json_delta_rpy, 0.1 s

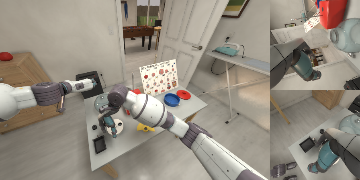R 455 151 851, -52 -15 -84, 45 79 -42, 48, tips 21 11 153, 22 105 154, 9 54 92. L 719 326 1004, 84 32 -44, -37 93 -2, 34, tips 21 -21 153, 22 -95 155, 9 -54 93. Base. Head 0 41. Camera 227 0 1378, 75 0 -66, 0 -100 0

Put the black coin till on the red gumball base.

{"right": {"position": {"x": -1.1, "y": 7.2, "z": -1.7}, "rotation": {"roll": 1.1, "pitch": 0.8, "yaw": 4.1}}, "left": {"grip": 0.29}}
